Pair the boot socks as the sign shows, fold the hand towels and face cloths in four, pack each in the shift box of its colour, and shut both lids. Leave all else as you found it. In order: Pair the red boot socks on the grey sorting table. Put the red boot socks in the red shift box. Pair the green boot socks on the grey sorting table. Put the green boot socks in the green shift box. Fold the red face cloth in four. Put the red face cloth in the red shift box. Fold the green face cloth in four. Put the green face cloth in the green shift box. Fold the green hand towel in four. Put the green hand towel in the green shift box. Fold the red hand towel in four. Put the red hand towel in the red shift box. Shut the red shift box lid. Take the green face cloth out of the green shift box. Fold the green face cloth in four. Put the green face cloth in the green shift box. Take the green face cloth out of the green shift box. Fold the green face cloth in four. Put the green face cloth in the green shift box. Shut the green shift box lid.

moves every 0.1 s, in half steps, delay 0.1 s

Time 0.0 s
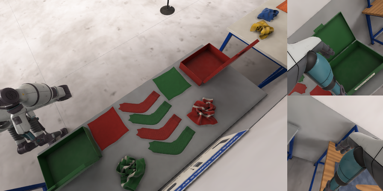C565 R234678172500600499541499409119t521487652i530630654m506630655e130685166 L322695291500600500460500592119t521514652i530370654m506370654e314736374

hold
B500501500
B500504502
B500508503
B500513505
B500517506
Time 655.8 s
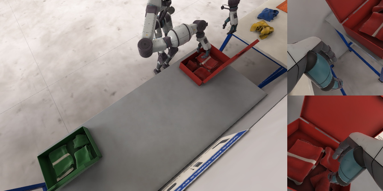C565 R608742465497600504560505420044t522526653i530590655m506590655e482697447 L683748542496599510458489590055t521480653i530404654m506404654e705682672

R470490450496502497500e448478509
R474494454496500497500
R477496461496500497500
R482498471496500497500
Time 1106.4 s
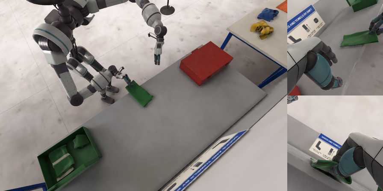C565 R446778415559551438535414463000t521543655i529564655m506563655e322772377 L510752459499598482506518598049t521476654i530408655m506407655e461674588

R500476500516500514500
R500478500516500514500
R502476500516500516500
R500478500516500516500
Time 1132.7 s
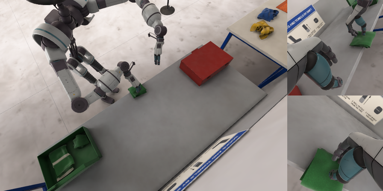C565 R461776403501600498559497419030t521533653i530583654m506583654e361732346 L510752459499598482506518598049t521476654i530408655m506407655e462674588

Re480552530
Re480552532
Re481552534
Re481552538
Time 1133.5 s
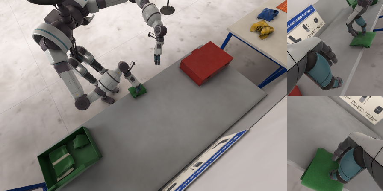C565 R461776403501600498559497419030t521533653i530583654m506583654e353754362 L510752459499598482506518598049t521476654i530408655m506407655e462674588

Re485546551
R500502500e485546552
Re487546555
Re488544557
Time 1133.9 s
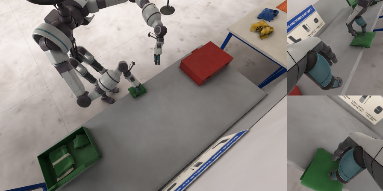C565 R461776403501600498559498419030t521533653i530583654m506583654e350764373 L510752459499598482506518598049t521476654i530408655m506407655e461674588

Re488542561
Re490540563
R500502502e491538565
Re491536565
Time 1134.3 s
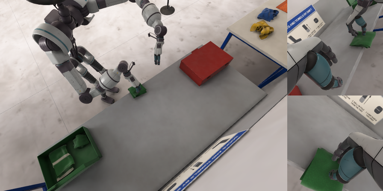C565 R461776403501600498559498419030t521533653i530583654m506583654e348773386 L510752459499598482506518598049t521476654i530408655m506407655e461674588

R500502500498498500500e493534568
Re495532572
Re496528574
Re498524574
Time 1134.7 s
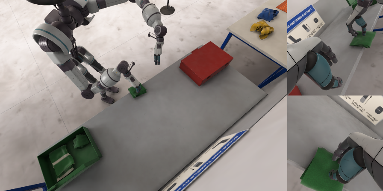C565 R461776403501600498560498420030t521533653i530583654m506583654e347780402 L510752459499598482506518598049t521476654i530408655m506407655e462674588

R500500502e500522577
Ri500501500e502518579
R497494504494500497500t500496500i500504500m500504500
R495484507489500492500t500493500i500508500m500507500
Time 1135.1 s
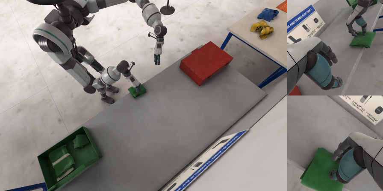C565 R461775403503600496560495420033t521531653i530585654m506585654e346783416 L510752460499598482506518598049t521476654i530408655m506407655e461674588

R491476511483500488500t500490500i500510500m500510500e482502484
R487468519480500485500t500489500i500511500m500511500e476502483
R485474522476500483500t500488500i500511500m500511500e467504488
R485488524476500483500e457506492
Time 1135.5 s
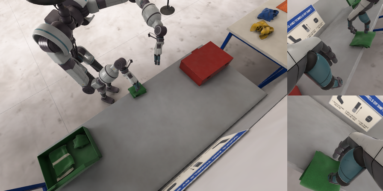C565 R459769406513598482558478421056t521520653i530597654m505597654e341784413 L510752459499598482506518598049t521476654i530408655m506407655e461674588

R480502528476500483500e448508493
R480502530474500480500
R476506531474500482500
R475508533476500483500e446506509
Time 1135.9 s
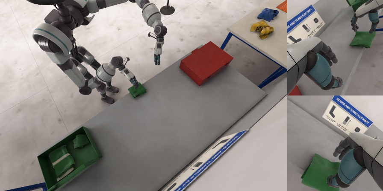C565 R455769411526590465553456427065t521515653i530601654m505601654e330785412 L510752459499598482506518598049t521476654i530408655m506407655e462674588

R475508535476500483500e445508517
R475510537474500482500
R475512535474500482500
R478512531476500483500
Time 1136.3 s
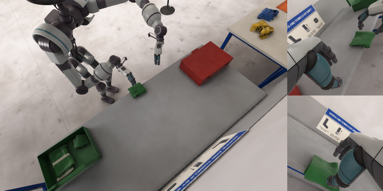C565 R450770418537578450546437437065t521515653i530601654m505601654e320786414 L510752459499598482506518598049t521476654i530408655m506407655e462674588

R478512527476500483500
R480512526474498482500
R483518524474500482500
R485522522476500483500
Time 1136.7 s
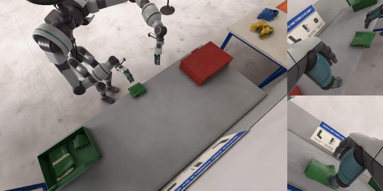C565 R446772423547562437536421450065t521515653i530601654m505601654e313786412 L510752459499598482506518598049t521476654i530408655m506407655e462674588

R487528521476500483500e490496485
R485536518474500482500
R488542517474500482500
R488548515476500483500
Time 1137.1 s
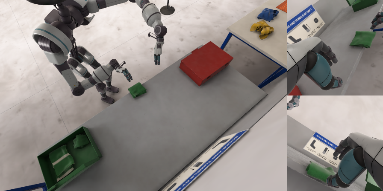C565 R443778427554542427525409466065t521515653i530601654m505601654e311785410 L510752459499598482506518598049t521476654i530408655m506407655e462674588

R490548513478500483500
R490544513480500485500
R495534509483500490500
R497526506489500492500
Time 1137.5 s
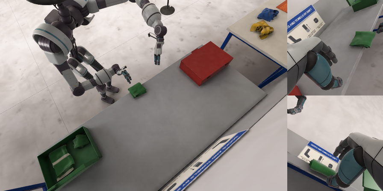C565 R441787430558523422513403482065t521515653i530601654m505601654e313785410 L510752459499598482506518598049t521476654i530408655m506407655e462674588

R498516502495500495500
hold
hold
R502500498
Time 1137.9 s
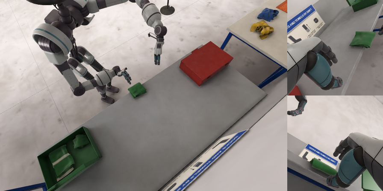C565 R441788430558521421512402483065t521515653i530601654m505601654e313785410 L510752459499598482506518598049t521476654i530408655m506407655e462674588

R507502493
R512502485
R515504476
R520504472500500502500
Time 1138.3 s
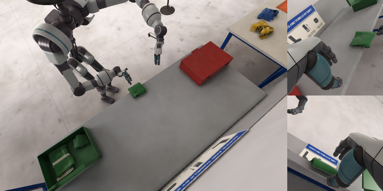C565 R443788427558521421512402483065t521515653i530601654m505601654e314785409 L510752459499598482506518598049t521476654i530408655m506407655e462674588

R520504472
R517502476
R513502481
R510500487e509496489
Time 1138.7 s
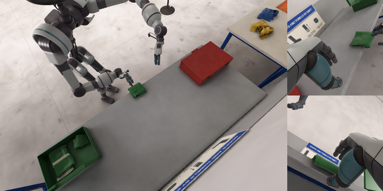C565 R447789422558521421513402483065t521515653i530601654m505601654e316784406 L510752459499598482506518598049t521476654i530408655m506407655e462674588

hold
hold
hold
R500500500
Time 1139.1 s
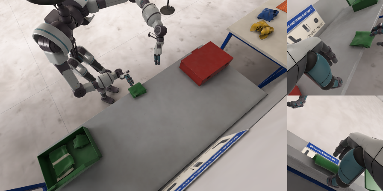C565 R448789421558521421513402483065t521515653i530601654m505601654e317784405 L510752459499598482506518598049t521476654i530408655m506407655e462674588

hold
R502500498
R503500494
R505500493
R505500491
R507500491
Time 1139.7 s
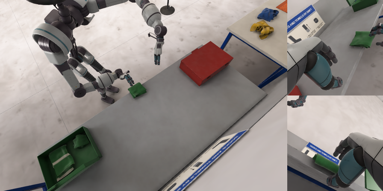C565 R449789420558521421513402483065t521515653i530601654m505601654e318784405 L510752459499598482506518598049t521476654i530408655m506407655e461674588

R507500491
R507500491
R507500491
R507500491
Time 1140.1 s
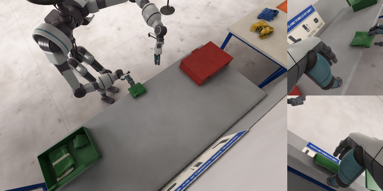C565 R450789418558521421513402483065t521515653i530601654m505601654e319784404 L510752459499598482506518598049t521476654i530408655m506407655e461674588

R507500491
R507500491
R507500491500502500500
R505500491
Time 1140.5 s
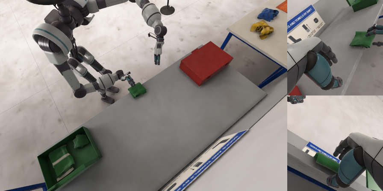C565 R452789416558521421513402483065t521515653i530601654m505601654e320783403 L510752459499598482506518598049t521476654i530408655m506407655e461674588

R505500491
R505500493
R505498495
hold
